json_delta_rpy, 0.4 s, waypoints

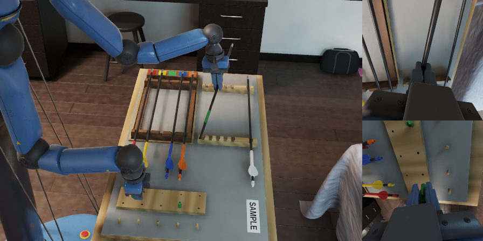R 417 -219 113, 2 33 -94, -1 -94 -33, 16. L 646 323 174, 15 -2 -99, 98 -16 15, 8. Base. Camera 626 -1285 1229, -6 79 -61, 100 9 1

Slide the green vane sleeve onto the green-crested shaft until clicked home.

{"right": {"position": {"x": 65.1, "y": 59.5, "z": 20.4}, "rotation": {"roll": 26.1, "pitch": -1.4, "yaw": -2.5}, "grip": 0.00}, "left": {"position": {"x": -0.3, "y": 0.1, "z": 0.2}, "grip": 0.00}, "base": {"forward": -0.1, "left": 0.0, "turn_left": 0.0}}
